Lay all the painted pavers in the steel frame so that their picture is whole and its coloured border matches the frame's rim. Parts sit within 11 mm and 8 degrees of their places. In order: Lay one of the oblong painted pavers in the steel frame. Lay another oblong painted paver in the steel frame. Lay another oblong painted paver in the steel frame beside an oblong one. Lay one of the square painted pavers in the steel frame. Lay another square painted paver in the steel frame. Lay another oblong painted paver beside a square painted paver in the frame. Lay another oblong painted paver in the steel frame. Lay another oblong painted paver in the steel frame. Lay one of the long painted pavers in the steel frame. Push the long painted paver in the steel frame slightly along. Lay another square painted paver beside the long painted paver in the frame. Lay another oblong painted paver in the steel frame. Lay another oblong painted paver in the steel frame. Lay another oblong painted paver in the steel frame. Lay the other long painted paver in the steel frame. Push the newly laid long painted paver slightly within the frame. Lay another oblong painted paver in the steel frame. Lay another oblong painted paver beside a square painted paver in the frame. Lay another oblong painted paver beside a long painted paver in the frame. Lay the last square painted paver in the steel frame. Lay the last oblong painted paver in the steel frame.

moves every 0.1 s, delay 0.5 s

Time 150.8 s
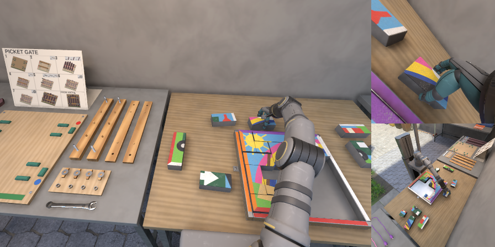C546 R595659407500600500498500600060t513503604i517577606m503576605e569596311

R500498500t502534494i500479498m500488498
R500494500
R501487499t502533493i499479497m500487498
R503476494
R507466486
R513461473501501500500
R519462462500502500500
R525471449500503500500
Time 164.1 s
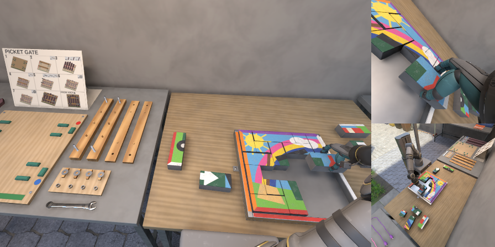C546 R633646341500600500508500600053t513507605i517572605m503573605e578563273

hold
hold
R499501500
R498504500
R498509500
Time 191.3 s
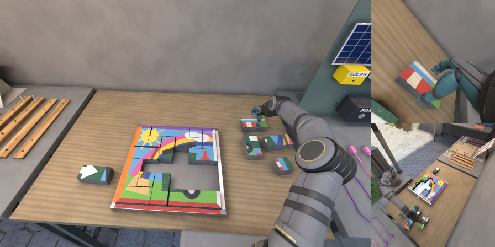C546 R585654404500600500502500600070t513498605i518580606m503580606e575586303

Rt500503500i500496500m500495500
Rt499503500i500496500m500495500
Rt499503500i500501500m500500499
Rt499500500i500500499m500499500
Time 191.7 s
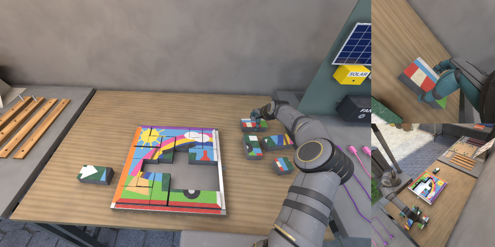C546 R585659404500600500502500600065t513500605i518577606m503578606e576588304

Rt501511500i500492500m500495499
Rt502523498i499484499m500490499
Rt502532495i499479498m500488498
R500499499
R500493499t502532494i500479497m500487498
R498486497500501500500
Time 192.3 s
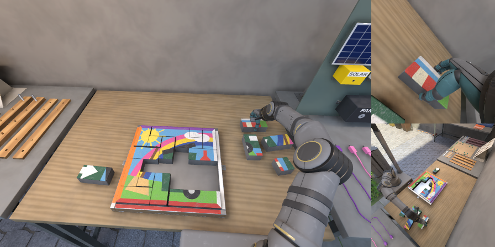C546 R585660404500600500502500600057t513504605i518574605m503574605e576589304

R493475493500505500500
R487465487500509500500
R480460479500514500500
R476462473500517500500
R473472469500519500500
R472483468500520500500
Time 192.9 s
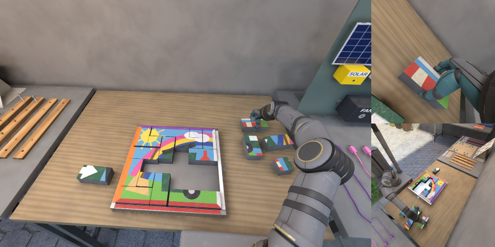C546 R584659404500600500502500600053t513506605i518571605m503572605e576588303

R472492469499520500500
R472496469499520500500
R472497469499521500500
R472497468500521500500
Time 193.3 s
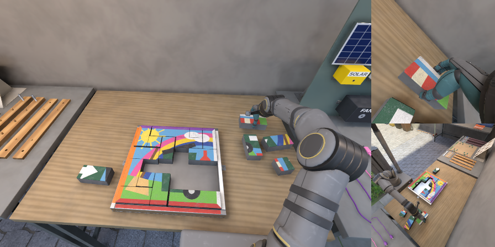C546 R578647397500600500518500598053t513506605i518571605m503572606e569574299

R470497467500522500500
R469498465500523500500
R465498462500525500500e477489481
R462498459500527500500
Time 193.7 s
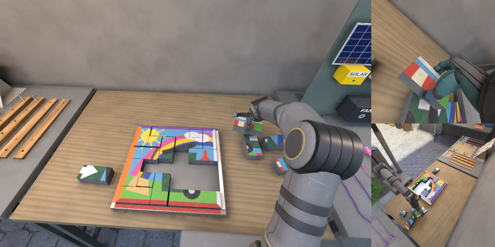C546 R568645387500600500540500592053t513506605i518571605m503572606e555562293

R457497453500531500500
R453497449500534500500
R448498443499537500500
R446498440499539500500
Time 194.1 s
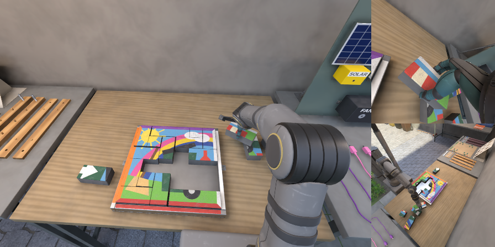C546 R558645376500600500561500579053t513506605i518571605m503572606e543556288

R445499439499540500500
R446498441499539500500
R454498450499533500500
R465499461499525500500
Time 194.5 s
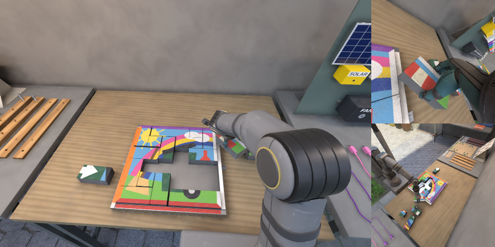C546 R544644361500600501585500553053t513506605i518571605m503572606e536553281

R479502476499516500500
R489505488
R496504496
R500502499
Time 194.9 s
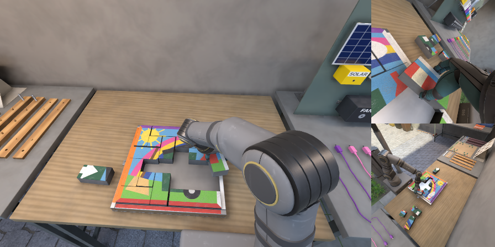C546 R528644344500600501599500517053t513506605i518571605m503572606e531553279

R501500500499500501500
hold
hold
hold
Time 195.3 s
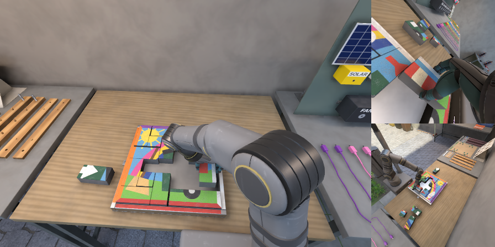C546 R519646334501600501600499493053t513506605i518571605m503572606e528553279

hold
hold
hold
hold
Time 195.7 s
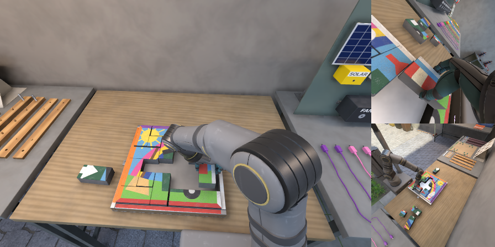C546 R519646334500600500600500493053t513506605i518571605m503572606e527554280

R502498500
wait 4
R501499500501500500500
R501502499
R501507499
R501511499
R501515500
R501517500
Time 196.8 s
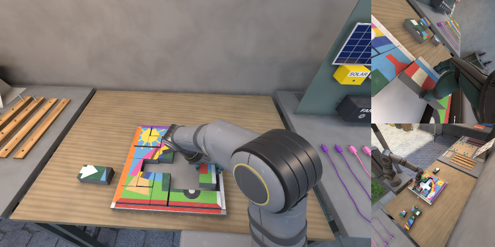C546 R519646334500600500600500493053t513506605i518571605m503572606e528554280

R501519500
R501518500
R501514500
R501510500t502524496i499484498m501491498
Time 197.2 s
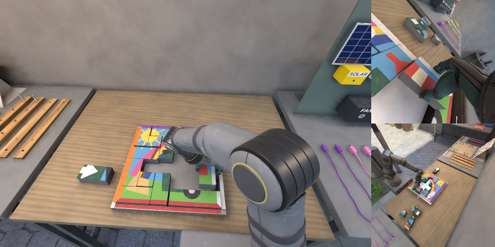C546 R519648334500600501600500493053t513506605i518571605m503572606e527554281

Rt501508500i500495500m500497500
R501501500500500499500t500499500i500501500m500501500
R500498500500500498500
R500496500500500496500t499499500i500502500m500502500
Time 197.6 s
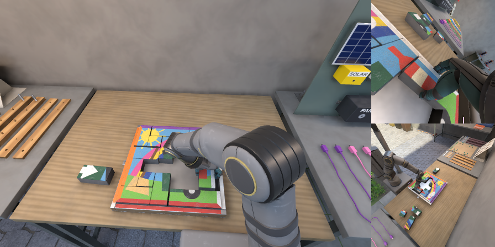C546 R519655334500600501600500493053t513506605i518571605m503572606e525556284

R499493500500500491500t500499500i500502500m500503500
R499491500499500486500t500497500i500504500m500504500
R501490500499500484500
R504491501499500486500i500504500m500503500
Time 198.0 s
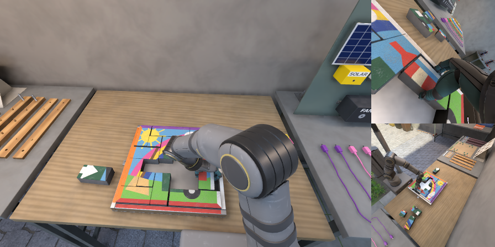C546 R519658334500600501600500493055t513505605i518572605m503572606e524557286

R509494500500500490500i500502500
R514497499
R517499499500500498500t500502500
R517499499t500504500
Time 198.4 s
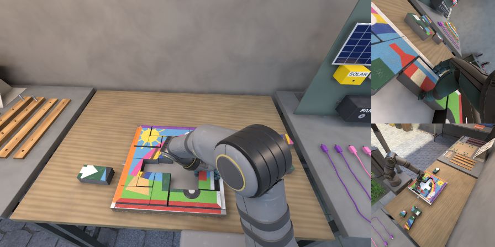C546 R519657334506600501600494493059t513503605i518574605m503575606e522558287

R513500500t500506501
Rt500507501
R503498500t500508501
R500497500t500508501
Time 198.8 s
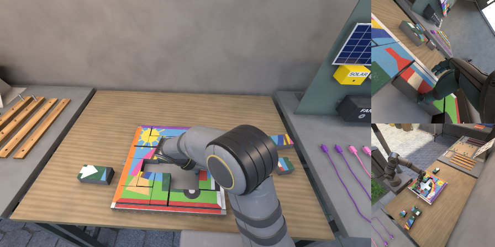C546 R521654334522598500597478494069t513497604i518578605m503578606e520560288

Rt500508501
Rt500508501
R501498501
Rt499508500
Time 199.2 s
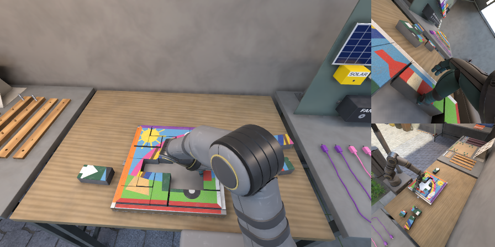C546 R525654333522597500597478494069t513497604i518578605m503578606e521559287

hold
R502499500
hold
hold
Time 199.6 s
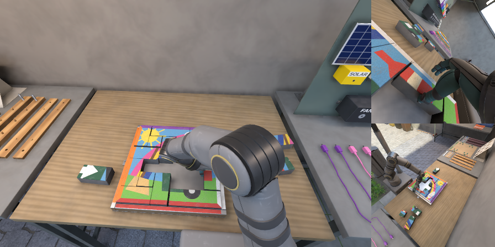C546 R525654333523597500597478493066t513499605i518578605m503578606e521559287

Rt500507501
R502496500t500505501i500502500m500502500
R503491501t500504501
R508486504500497501500
R516482511500491501500t501504501
R530483521500482503500
R545488532499473503500t500497500
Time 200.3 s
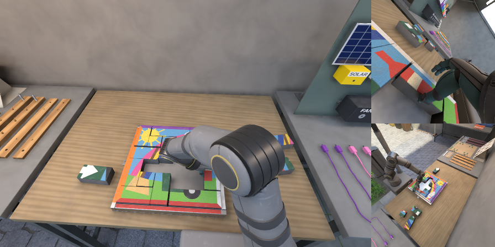C546 R525654333522597500597478493066t512500604i518578605m503578606e521559287

R556494540499466504500t500495499
R561498543498462504500
R562499543498461505500
R561499540498462505500
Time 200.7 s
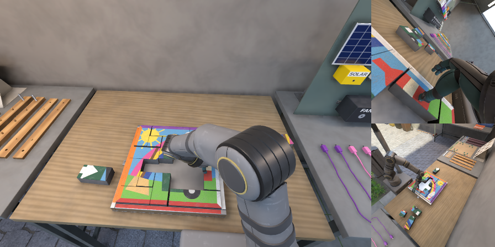C546 R527649335522598501598478499065t513503605i518580606m503580606e523557285

R558499536498464504500
R554500531498466503500
R548500526498470503500
R541500522498474502500
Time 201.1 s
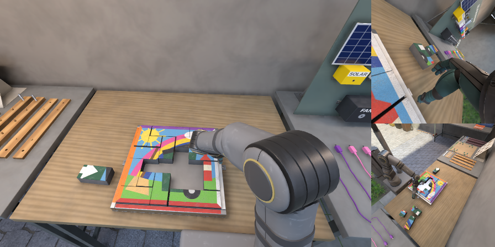C546 R545647348516599506592483535069t513499605i518580606m503580606e531553279

R534499518498478502500
R529499514499481501500
R525499512499484501500
R523499511499486501500
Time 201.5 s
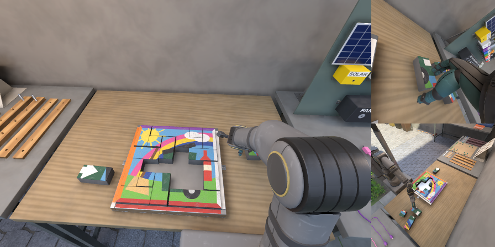C546 R563647360508599508572489569069t513498604i518580606m503580606e538551277

R521500510499487501500
R521499509499487501500
R521500508499487500500
R523499509499486500500
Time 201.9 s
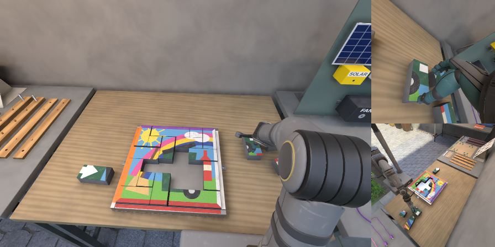C546 R574647365504600507552492585069t513498604i518580606m503580606e543552280

R524499509498484500500
R526499510498483501500
R528498510498482501500
R530498511498481501500
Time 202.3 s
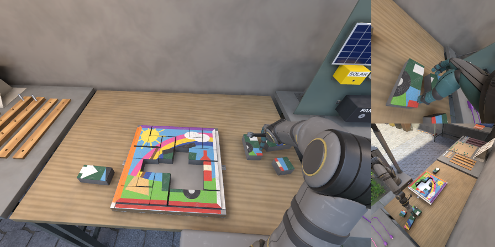C546 R580647368502600506540494591069t513498604i518580606m503580606e553554281

R532498511498479500500
R533499511498478500500
R530501510499480500500
R524505508499484500500
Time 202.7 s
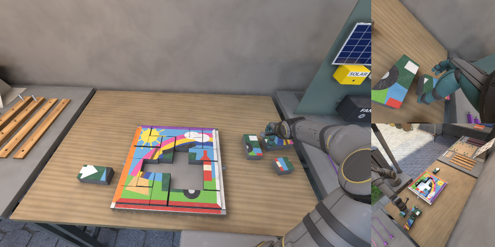C546 R587647370502600504524496597069t513498604i518580606m503580606e570560278

R516509505499489500500
R509512503
R504511502
R501508501
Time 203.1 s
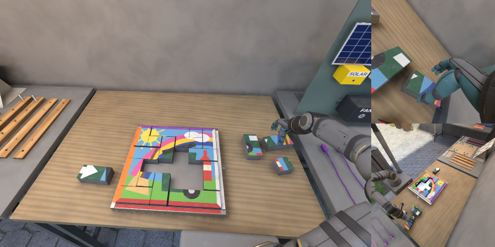C546 R599647374500600501499499600069t513498604i518580606m503580606e587573275

hold
hold
hold
hold
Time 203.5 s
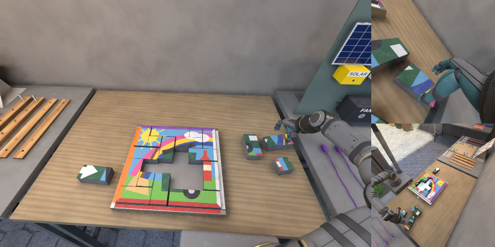C546 R604650376500600500486500599069t513498604i518580606m503580606e594583276

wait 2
R499503500500499500500
R498507500
R497514501
R497518501t500503500i500498500m500498500e504509501
R498518501i500499500m500500499
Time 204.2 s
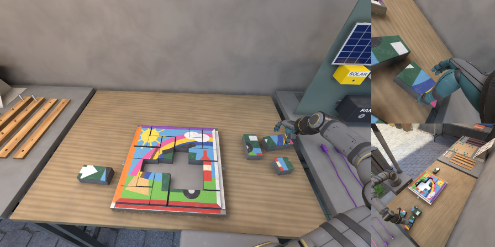C546 R604651376500600500486500599069t513498604i518580606m503580606e594584277

R499514500t500512501i500493501m500496500
R500509500t500504500i500496500
Rt500504500m500495500
Rt500497499i500499499m500495499
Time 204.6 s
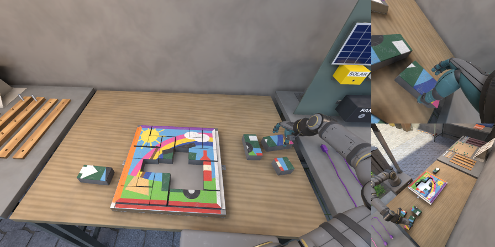C546 R604653376500600500485500599069t513498604i518580606m503580606e594585277

Ri500497500m500495500
Ri500496500m501500500
Ri500495500m500501500
Rt500513500i500493500m500496500
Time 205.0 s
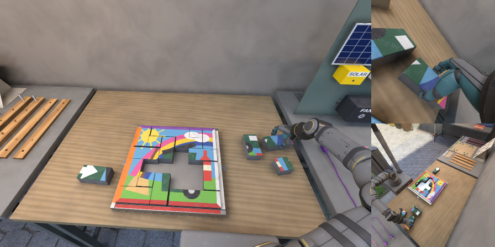C546 R604659376500600500485500599058t513505605i518575606m503577606e595588278

Rt501525498i499486499m500491499
Rt502534494i499479497m500488498
R500498500t502532494
R500493500t502532493i499477496m500487498
R499486500500499500500
R494475499501496500500
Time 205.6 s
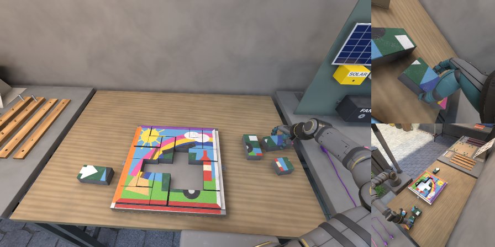C546 R604659376500600500485500599056t513504604i518572605m503574605e596588278

R486466497501491500500
R471461493501481500500
R455463488500472500500
R441472485500463500500
R434482483500458500500
